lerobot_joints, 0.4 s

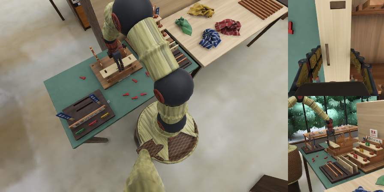R joints 0 17 38 86 1 40 -90, 601 3 116, -1 1 -100, 100 0 -1, 71. Torso joints 248. Base. Camera 25 160 911, 29 -21 -93, -57 -82 0
{"j1.pos": 0.0, "j2.pos": 16.5, "j3.pos": 38.0, "j4.pos": 85.5, "j5.pos": 0.6, "j6.pos": 40.1, "j7.pos": -90.4, "grip.pos": 54, "t1.pos": 247.7, "forward.pos": 0.0, "left.pos": 0.0, "turn_left.pos": 0.0}

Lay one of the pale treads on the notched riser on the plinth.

{"j1.pos": 0.1, "j2.pos": 16.6, "j3.pos": 38.5, "j4.pos": 85.8, "j5.pos": 0.8, "j6.pos": 38.6, "j7.pos": -90.5, "grip.pos": 45, "t1.pos": 247.8, "forward.pos": 0.0, "left.pos": 0.0, "turn_left.pos": 0.0}
